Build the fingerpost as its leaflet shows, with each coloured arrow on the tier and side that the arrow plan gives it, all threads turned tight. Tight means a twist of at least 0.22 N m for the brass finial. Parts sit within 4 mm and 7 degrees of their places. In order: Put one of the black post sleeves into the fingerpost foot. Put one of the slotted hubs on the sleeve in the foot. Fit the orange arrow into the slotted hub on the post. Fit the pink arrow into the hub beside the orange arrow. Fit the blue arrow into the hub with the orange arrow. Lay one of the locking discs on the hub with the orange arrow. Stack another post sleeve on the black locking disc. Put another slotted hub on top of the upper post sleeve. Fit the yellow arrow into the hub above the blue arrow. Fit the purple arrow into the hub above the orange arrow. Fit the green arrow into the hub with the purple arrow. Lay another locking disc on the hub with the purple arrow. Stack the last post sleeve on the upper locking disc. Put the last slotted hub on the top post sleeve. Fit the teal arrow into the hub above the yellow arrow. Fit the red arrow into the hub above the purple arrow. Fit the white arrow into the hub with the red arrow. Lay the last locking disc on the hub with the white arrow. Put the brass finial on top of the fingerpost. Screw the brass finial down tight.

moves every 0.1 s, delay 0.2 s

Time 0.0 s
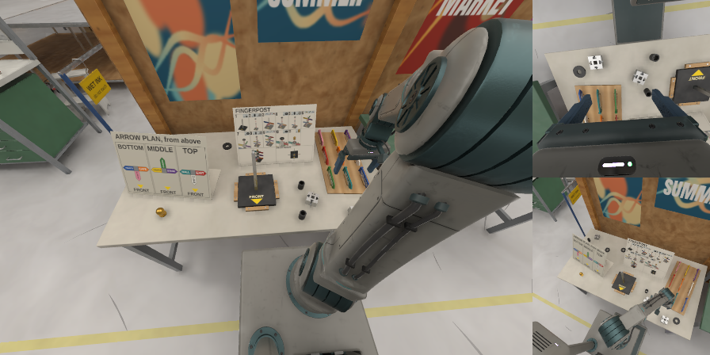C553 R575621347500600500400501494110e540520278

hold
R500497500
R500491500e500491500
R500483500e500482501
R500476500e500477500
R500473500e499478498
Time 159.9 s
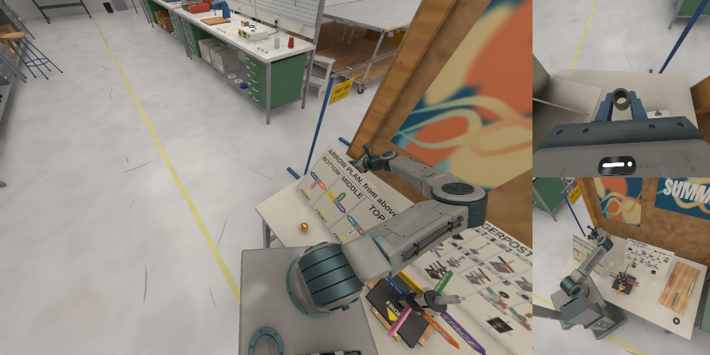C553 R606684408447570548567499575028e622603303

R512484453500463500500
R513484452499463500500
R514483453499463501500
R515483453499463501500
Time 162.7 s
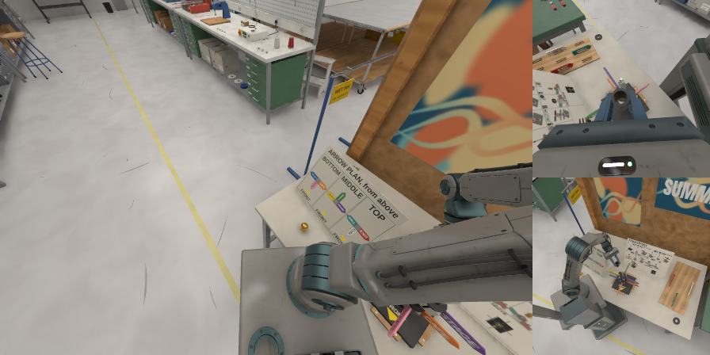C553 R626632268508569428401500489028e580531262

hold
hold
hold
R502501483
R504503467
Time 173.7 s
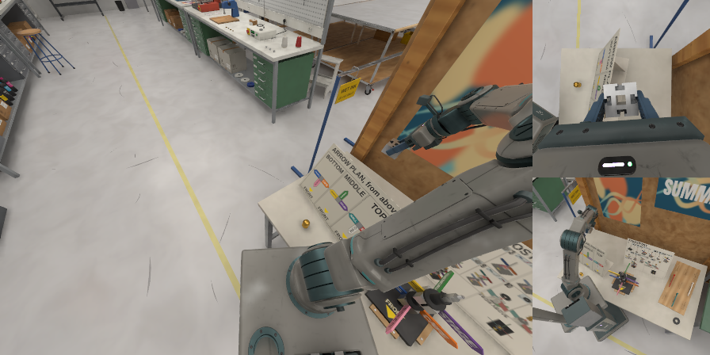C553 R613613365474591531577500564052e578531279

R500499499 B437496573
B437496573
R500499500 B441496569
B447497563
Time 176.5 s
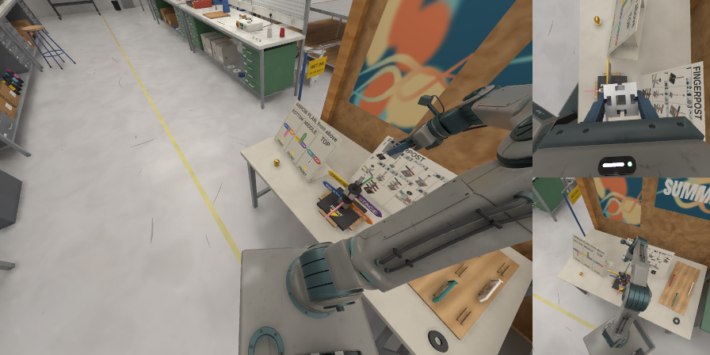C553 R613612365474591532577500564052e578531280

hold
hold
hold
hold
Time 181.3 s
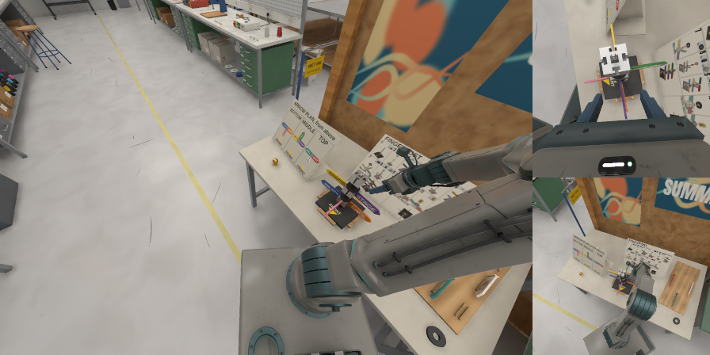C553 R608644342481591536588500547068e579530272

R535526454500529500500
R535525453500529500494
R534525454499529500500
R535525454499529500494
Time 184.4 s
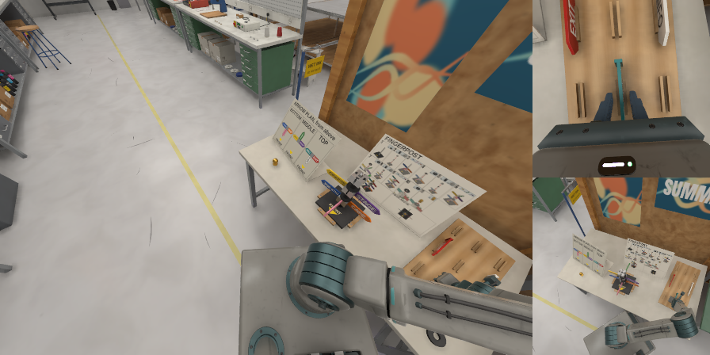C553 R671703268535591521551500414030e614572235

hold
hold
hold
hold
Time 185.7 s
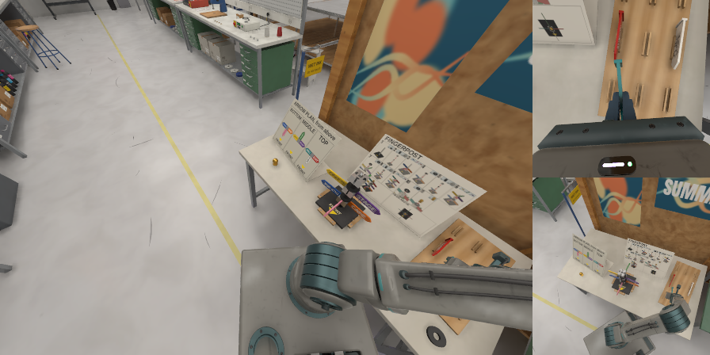C553 R662679280528592529573499432005e603552247

R477482528499463500500
R477482527499464499500
R477482526499464499500
R477481526499464499500
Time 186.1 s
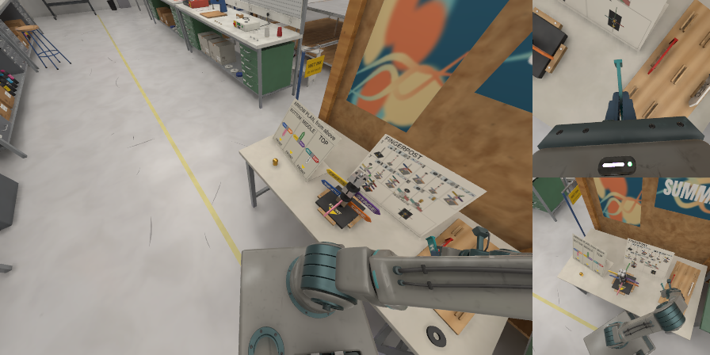C553 R653672291513592536596498471005e599546252

R477481526500464500500e496495507
R478481526500465499500e496495506
R478482524500465499500e497496508
R477482525500465499500e497496511
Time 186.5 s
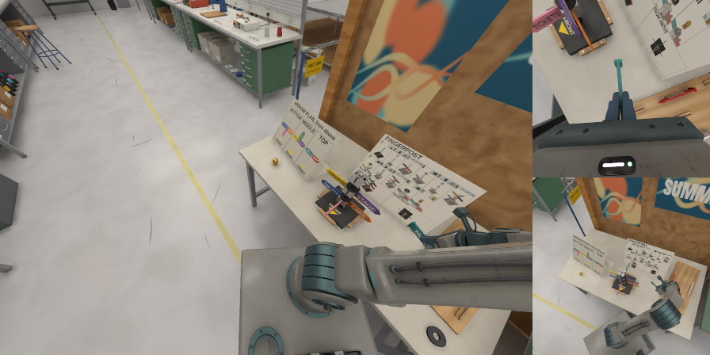C553 R643664302495593537597496523005e596542255

R478482525500464499500e497497512
R479481524500464499500e497497512
R478481524500464499500e498497512
R479481524501465499500
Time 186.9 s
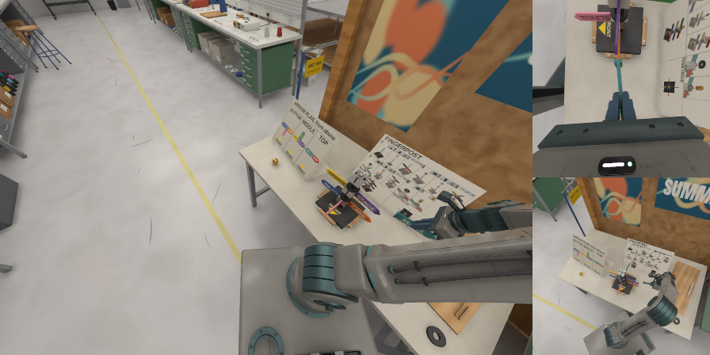C553 R634656312479593529573495568005e594541260

R479482523501465499500
R479482523501465499500
R479482523501465499500
R480482523501465499500e500501514
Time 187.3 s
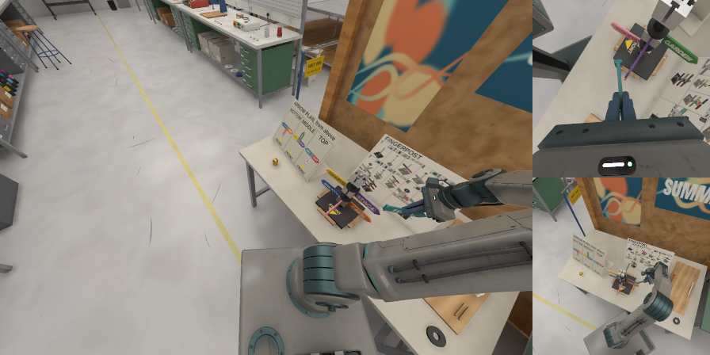C553 R625649322469594516529493595005e593540265

R481482523501464499500e501502514
R481482523502464499500e501502515
R480482524502465500500e500501517
R480482524501465500500e500502518
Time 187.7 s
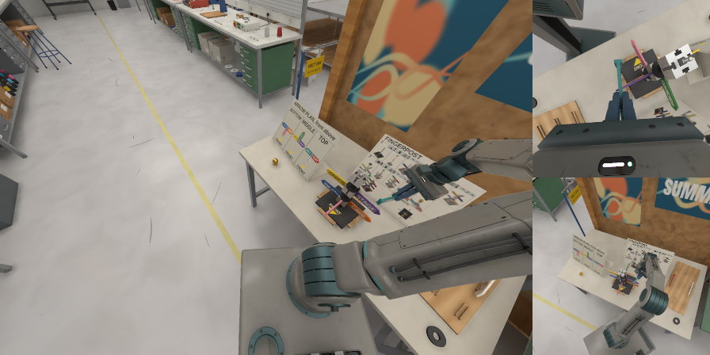C553 R617641332467594500478492597005e593539271

R481483524501465500500e501503518
R481484524502464500500e501504518
R481485524502464501500
R481485525502465500500
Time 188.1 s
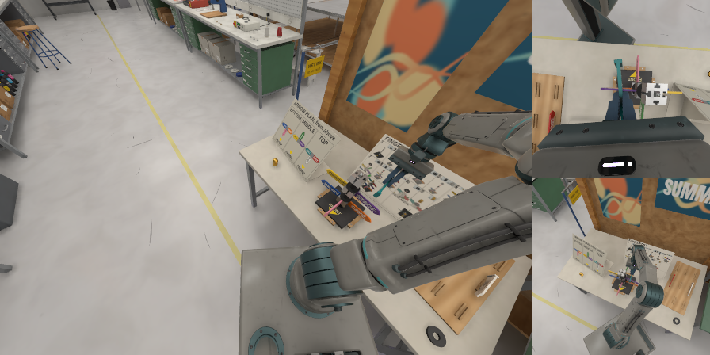C553 R608633343472595484428490569005e593540279

R481485526501465500500
R481486526501465501500
R482489527501465501500e502509522
R481491528502465501500e502510523
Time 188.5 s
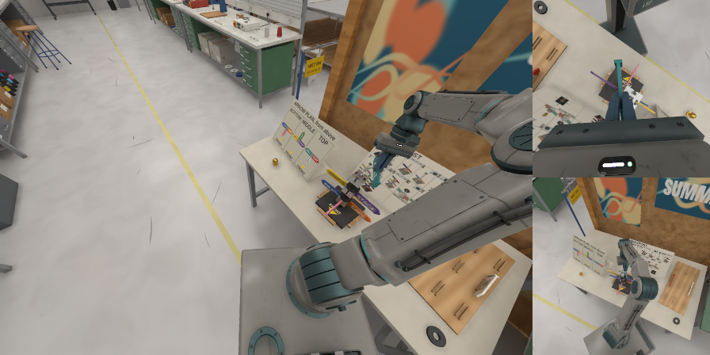C553 R600626354483595473403489523005e592542287

R479493530501464501500e500510525
R477497532501465501500e498512529
R475512536501467501500e499518535
R474525536501472501500e500523538
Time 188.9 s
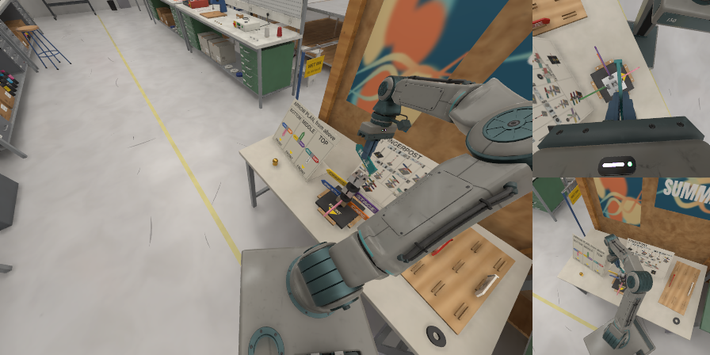C553 R592623366496595469405487472005e593545297

R484533522500482501500
R497532504500492500500
R503519495501498500500
R502506497
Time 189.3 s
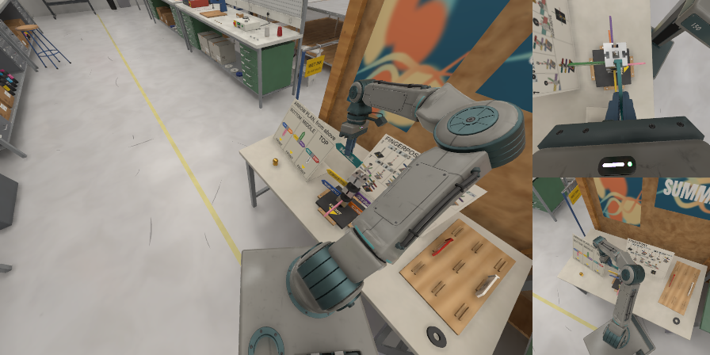C553 R584633377506595469420486441005e593554311

hold
R500500500
hold
hold
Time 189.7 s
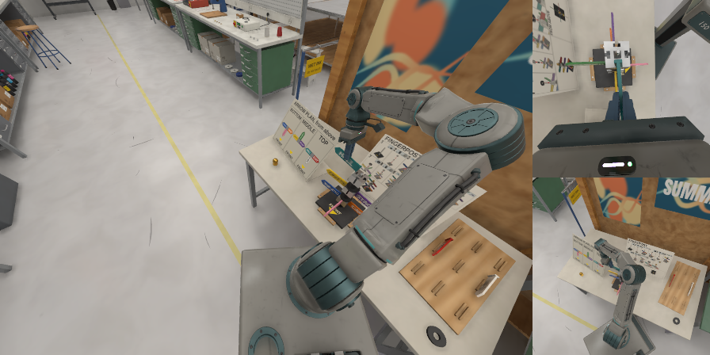C553 R584636377506595470421486441005e594555311

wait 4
R500501500
R501502500
R501504499
R501504498
R501503499
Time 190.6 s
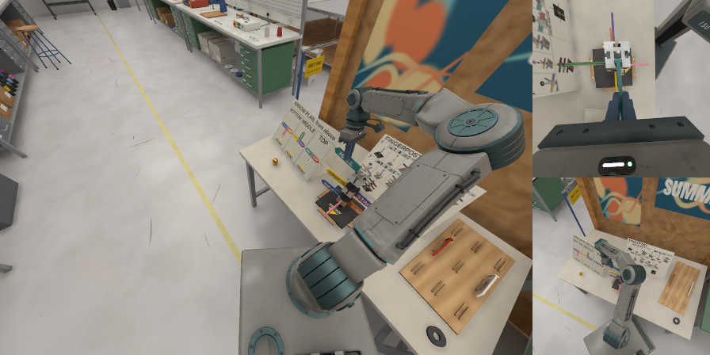C553 R585637376506595470421486441005e594555311

R501502500
R502502500
R504503500
hold
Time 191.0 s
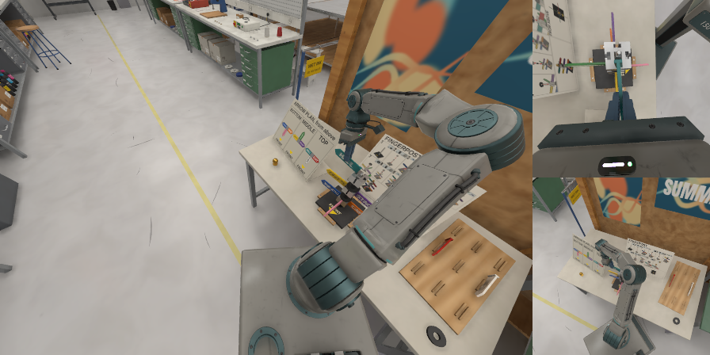C553 R585638376506595470421486441005e594555311

R502502501
R500502501500499499500
R499503501500499498500
R499504501500500496500
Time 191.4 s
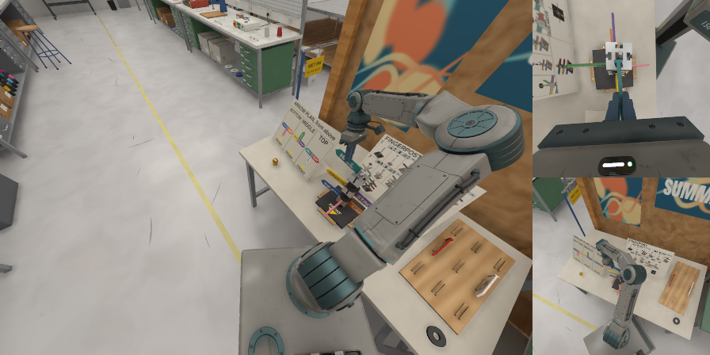C553 R586638376506595470420486441005e595556311

R498505500500500495500
R499503500500499496500
hold
R500500500501500500500
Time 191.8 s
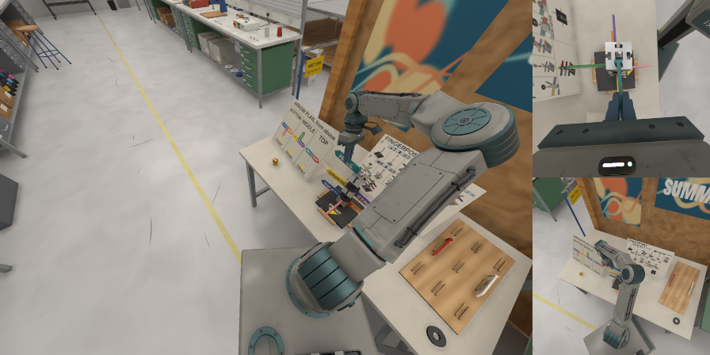C553 R585640376511594469420490442005e593555313

hold
hold
R499504500499500495500
R498508500498501491500
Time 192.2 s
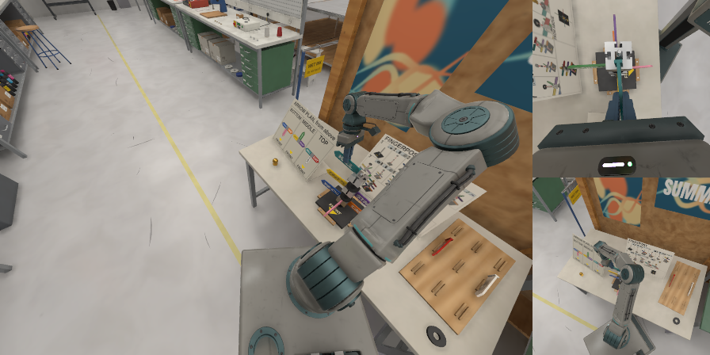C553 R585640376512594469420491441005e593555313

R498510501498500490500
R499510500499500493500e497504509
R500511500
R500511500
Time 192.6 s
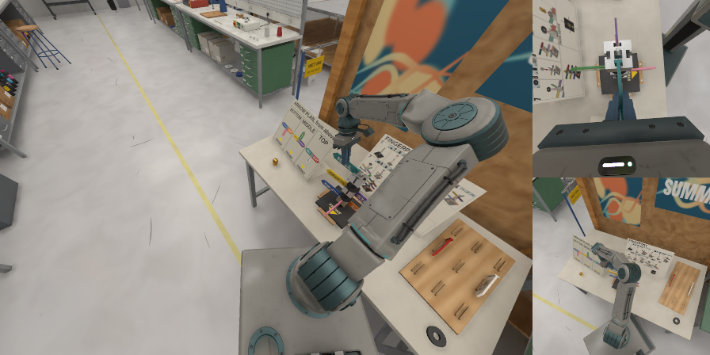C553 R585643376521592467419498442005e590555316

R500509500
R500507500
R500504500
R499502500500500500500
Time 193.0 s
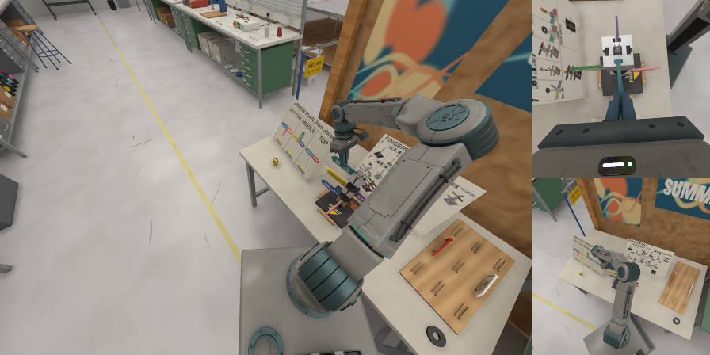C553 R585647376523591467419500442005e590557318

hold
R500501500
R500501500500500501525
hold
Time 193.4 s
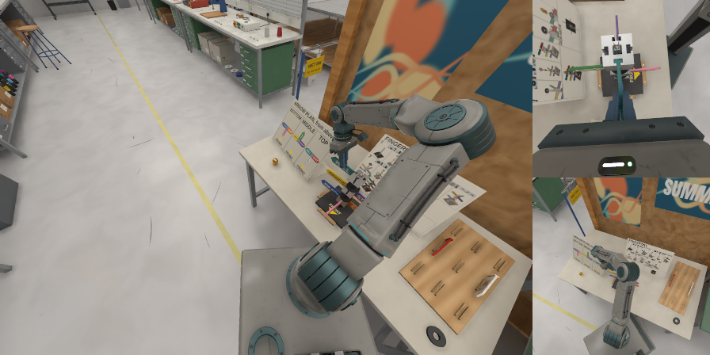C553 R585648376524591466419500442005e590557319

hold
hold
hold
hold
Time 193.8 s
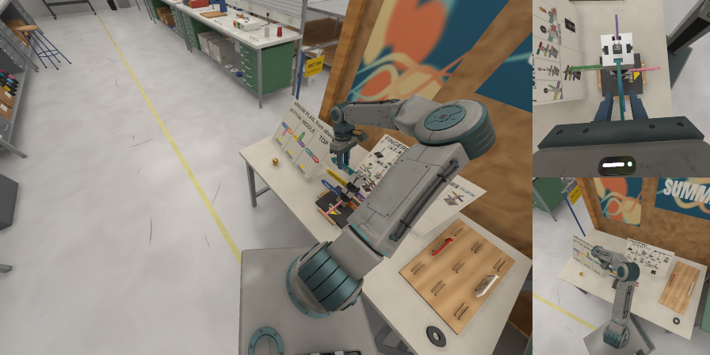C553 R585648376524591466419499442030e590558319

R499480506
R502462510
R522464507501496500500e500491489
R547481498500492500500e513497482
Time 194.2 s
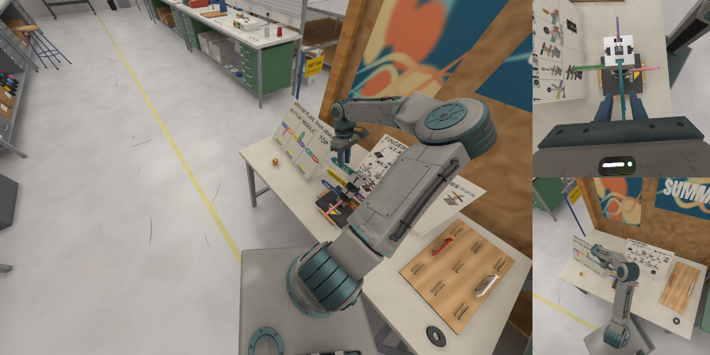C553 R584643378523591467419500442030e589557318

R561500485500486500500e520498474
R559513474500481500500e521497467
R554520467501478500500e521496462
R552522464501478500500e520496459
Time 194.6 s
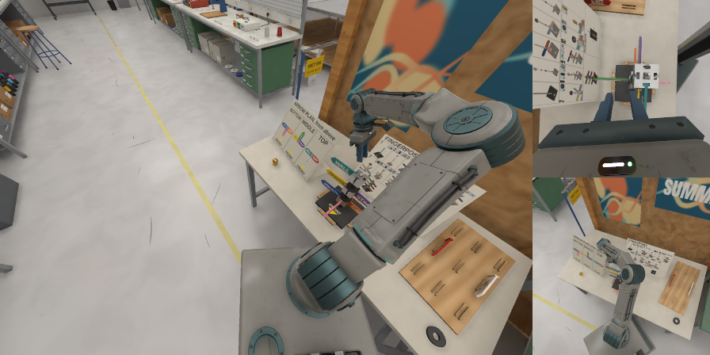C553 R603638375528591471428500430030e593554311

R550524462500478500500e519498458
R548525461500477499500e518500458
R546526461501477499500e516502457
R546526461501477500500e515504457
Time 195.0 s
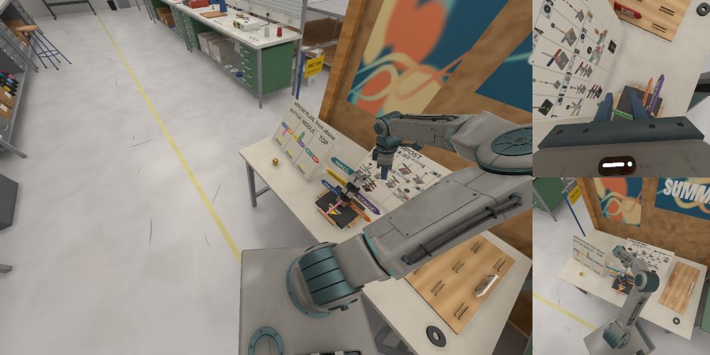C553 R622646362535592480450499413030e601553295

R545526460500478500500e515508457
R545526460500478500500
R544527460501478500500
R544527460501477500500
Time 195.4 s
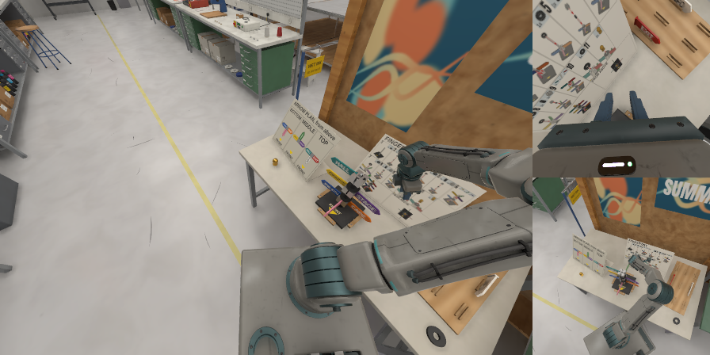C553 R644658343540591494486499401030e608555277

R543527460501477500500e512520455
R543527460501477500500e512525455
R543527460501478500500e510527456
R543527460501479499500e509531460
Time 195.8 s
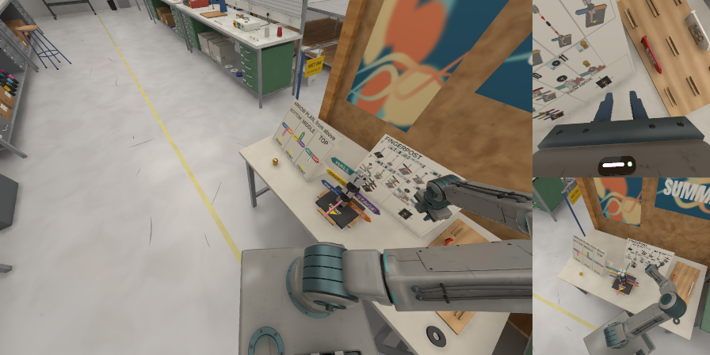C553 R663670326539592507519500402030e613561259

R543529460500482499500e509535463
R540532462500486499500e510539469
R529536473500491500500e510537481
R516537484e509531493
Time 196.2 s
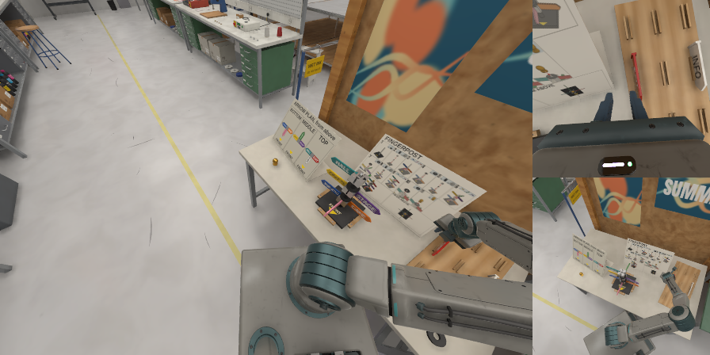C553 R678680311536592517543500410030e617574242

R506524494500499499500
R502508499
hold
hold
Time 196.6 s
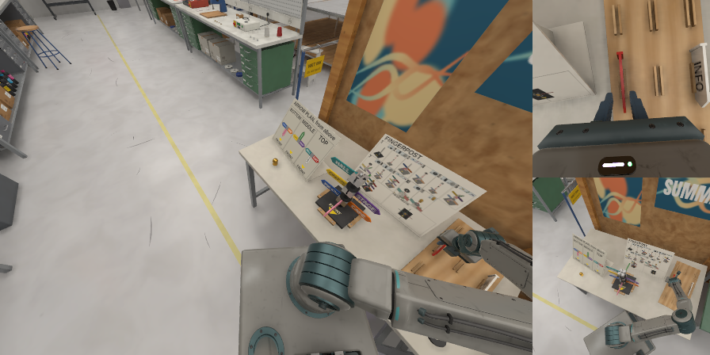C553 R687694303535591521550500414030e621587237

hold
hold
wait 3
R509510504
R517519508
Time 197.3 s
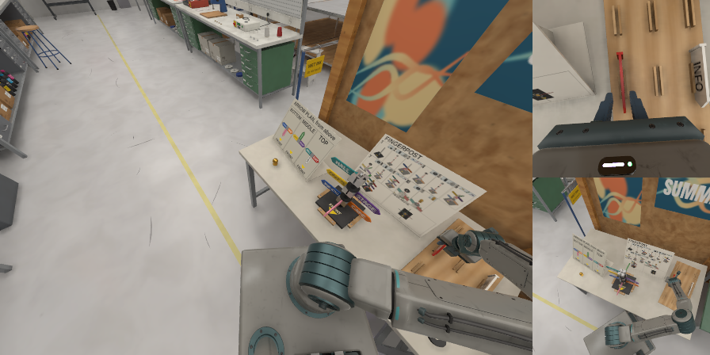C553 R687693303535591520550500414030e621587237

R517524508500499501500
R511521505
R505513502
hold
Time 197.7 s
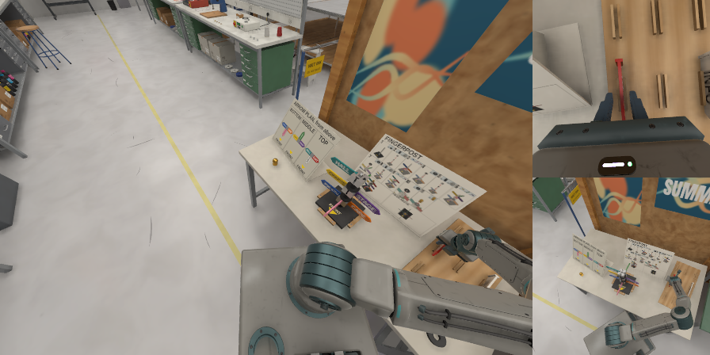C553 R692701305534592521551500414030e624594240

hold
R499499500500500499470
Re500502498
R500500501500500500500
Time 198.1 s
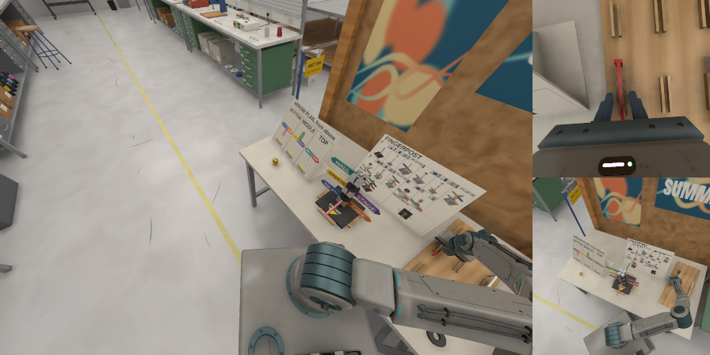C553 R694703306534592521551500414030e625597242

R500500500
hold
hold
R500479500
R498459501500502500500
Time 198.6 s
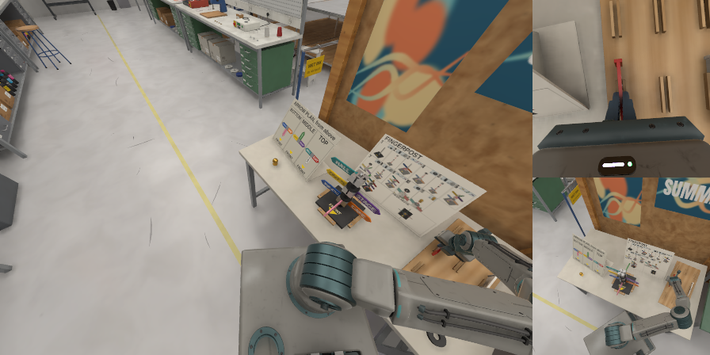C553 R693703306535591521551500414005e625598241

R489450504500512500500e490457505
R481457506500524501500e489454515
R480467507500531502500e490458523
R481476505500534502500e492468526
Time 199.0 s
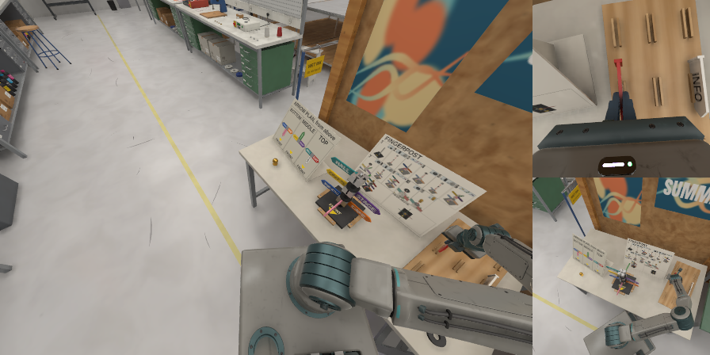C553 R692690306536591519545500411005e622587241

R482483504500535502500e494476526
R482485504500536502500e495481525
R482485504501536501500e496485524
R481485504501536501500e495487523
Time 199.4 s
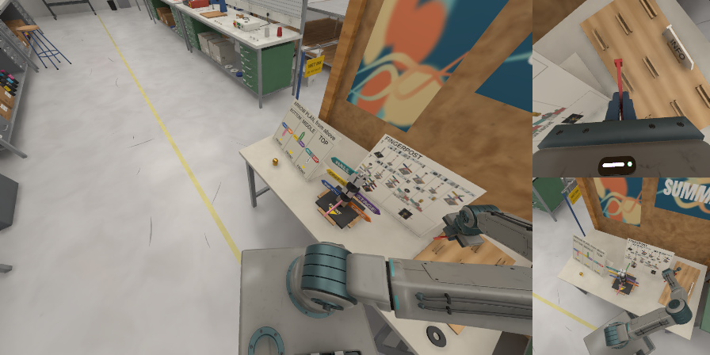C553 R685679308539592504506502400005e619572251

R481486504501535501500e496489522
R481486505501535501500e496491521
R481486505501536501500e496492520
R479486505501536500500e496494518
